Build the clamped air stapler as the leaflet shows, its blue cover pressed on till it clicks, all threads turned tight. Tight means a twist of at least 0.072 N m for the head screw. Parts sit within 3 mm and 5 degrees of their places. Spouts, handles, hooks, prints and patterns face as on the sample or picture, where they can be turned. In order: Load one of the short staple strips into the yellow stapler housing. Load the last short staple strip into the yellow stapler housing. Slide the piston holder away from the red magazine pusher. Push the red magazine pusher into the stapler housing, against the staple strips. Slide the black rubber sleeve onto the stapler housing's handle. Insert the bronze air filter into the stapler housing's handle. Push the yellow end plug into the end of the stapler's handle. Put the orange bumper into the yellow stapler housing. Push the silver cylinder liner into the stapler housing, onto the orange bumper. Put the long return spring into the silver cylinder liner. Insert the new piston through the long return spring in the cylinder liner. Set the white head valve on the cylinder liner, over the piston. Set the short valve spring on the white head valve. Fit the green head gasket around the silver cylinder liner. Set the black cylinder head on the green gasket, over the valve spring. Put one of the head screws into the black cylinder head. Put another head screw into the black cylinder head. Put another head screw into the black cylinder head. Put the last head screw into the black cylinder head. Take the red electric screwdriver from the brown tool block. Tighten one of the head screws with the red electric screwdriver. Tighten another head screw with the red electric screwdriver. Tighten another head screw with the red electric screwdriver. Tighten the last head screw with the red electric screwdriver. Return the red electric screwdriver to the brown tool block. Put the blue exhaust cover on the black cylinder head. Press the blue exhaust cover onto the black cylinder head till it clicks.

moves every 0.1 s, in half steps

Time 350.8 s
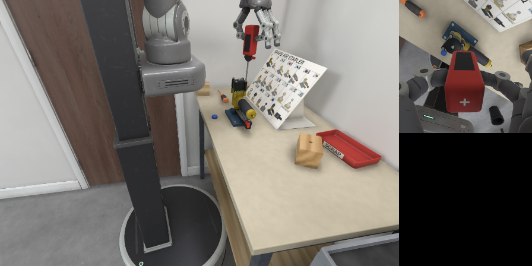C533 R552532471502600498567497426035t500468657i530595676m500525660r470594676e481416420

hold
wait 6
R500502500500500500500
R500494500500496500500
R500482500
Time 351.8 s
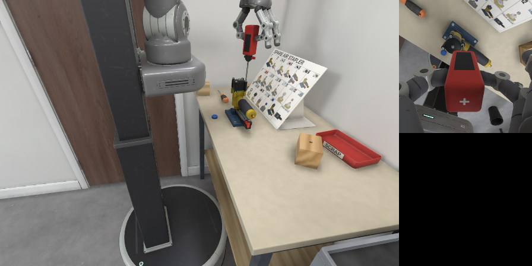C533 R552532471502600498568497427034t500468657i530595676m500525660r470594676e481417419

R496472501e499502477
R479474513
R463486526
R455494533500502500500
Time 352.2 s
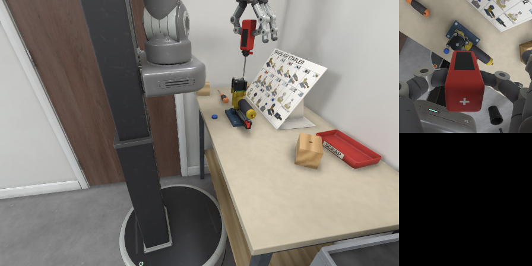C533 R549527473503600498568497427034t500468657i530595676m500525660r470594676e480417414

R453498534
R464498527500502500500
R475498519
R488498509
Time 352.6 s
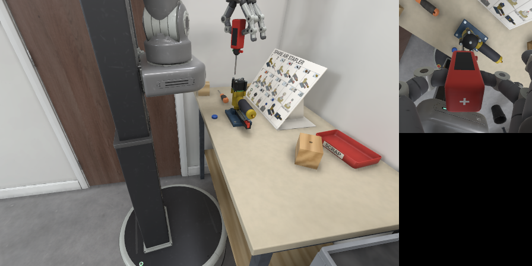C533 R541527479503600497567496426034t500468657i530595676m500525660r470594676e480417413

R496498501501500502500
hold
hold
R500508500
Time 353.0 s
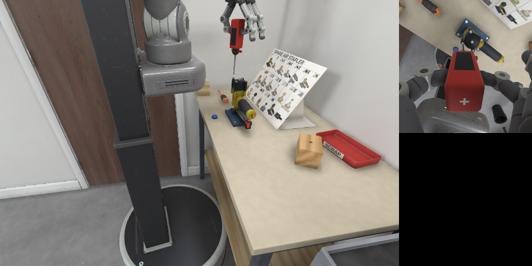C533 R540527480502600498567497426034t500468657i530595676m500525660r470594676e480417413

R500516500
R500516500
R500510500
R500506500
